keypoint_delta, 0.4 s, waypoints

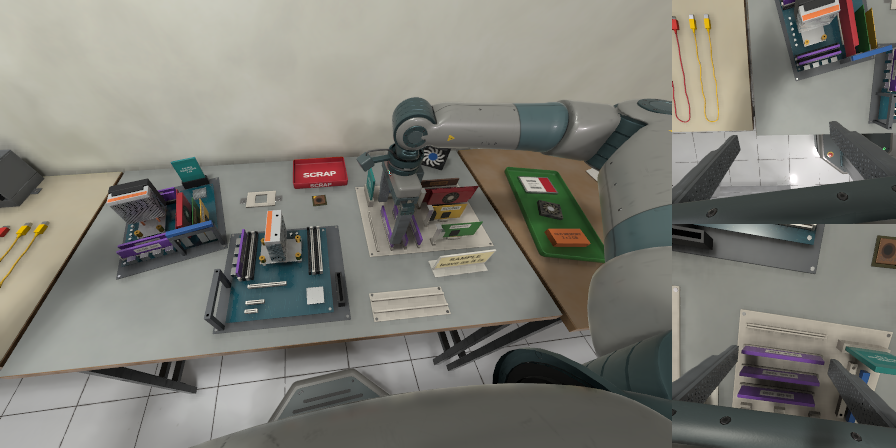R 137 501 416, 0 100 1, -11 -1 99, 128. L -555 252 191, 0 100 0, 97 0 23, 128. Base. Head -12 52. Camera 559, 0 79 62, 100 0 0

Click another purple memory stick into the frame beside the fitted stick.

R500519499 L500500500 B500500500
